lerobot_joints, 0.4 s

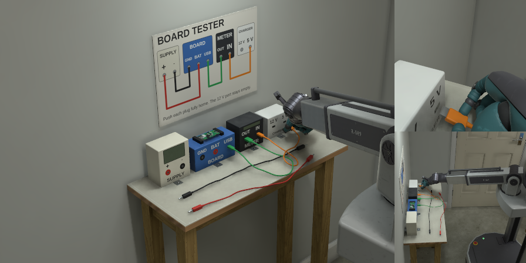R joints 22 75 139 -37 -42 104, 715 -338 21, 54 1 -84, -6 -100 -5, 0, tips 18 35 104, 19 61 105, 7 33 70, -8 29 63, -18 31 57. Torso joints 699. Base. Camera -550 1185 1041, 67 -58 -46, -67 -74 -4
{"j1.pos": 22.4, "j2.pos": 75.0, "j3.pos": 139.2, "j4.pos": -36.9, "j5.pos": -41.5, "j6.pos": 104.0, "grip.pos": 0, "thumb_x.pos": 17.9, "thumb_y.pos": 35.0, "thumb_z.pos": 103.9, "index_x.pos": 19.4, "index_y.pos": 60.9, "index_z.pos": 104.7, "middle_x.pos": 7.0, "middle_y.pos": 32.5, "middle_z.pos": 69.7, "ring_x.pos": -7.9, "ring_y.pos": 29.1, "ring_z.pos": 63.5, "little_x.pos": -17.7, "little_y.pos": 30.6, "little_z.pos": 56.5, "t1.pos": 698.7, "forward.pos": 0.0, "left.pos": 0.0, "turn_left.pos": 0.0}

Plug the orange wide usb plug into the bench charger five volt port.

{"j1.pos": 22.3, "j2.pos": 75.2, "j3.pos": 144.1, "j4.pos": -36.9, "j5.pos": -41.2, "j6.pos": 103.6, "grip.pos": 0, "thumb_x.pos": 18.7, "thumb_y.pos": 42.7, "thumb_z.pos": 98.6, "index_x.pos": 19.7, "index_y.pos": 53.4, "index_z.pos": 100.9, "middle_x.pos": 6.8, "middle_y.pos": 32.4, "middle_z.pos": 70.2, "ring_x.pos": -8.2, "ring_y.pos": 29.5, "ring_z.pos": 62.9, "little_x.pos": -16.9, "little_y.pos": 30.8, "little_z.pos": 57.4, "t1.pos": 698.7, "forward.pos": 0.0, "left.pos": 0.0, "turn_left.pos": 0.0}
